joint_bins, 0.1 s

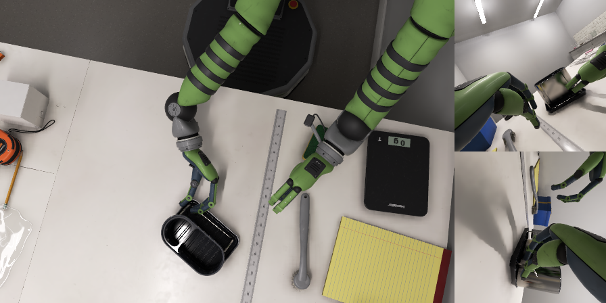R joints -51 98 -73 90 -12 -55 0, 847 -40 41, 85 -20 -48, 29 95 11, 19, tips 15 24 147, 23 58 144, 6 58 144. L joints 5 47 -5 101 -47 -43 9, 794 178 106, 54 -29 -79, -68 39 -61, 20, tips 15 -24 147, 23 -58 144, 6 -58 144. Torso joints 524. Camera 883 56 1029, -19 -3 -98, -20 98 1

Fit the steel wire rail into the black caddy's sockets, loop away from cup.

128 128 128 128 128 128 128 35 128 129 127 128 126 128 128 126 127 128 128 128 128 128 128 128 43 128 128 128 128 128 128 128 128 128 128
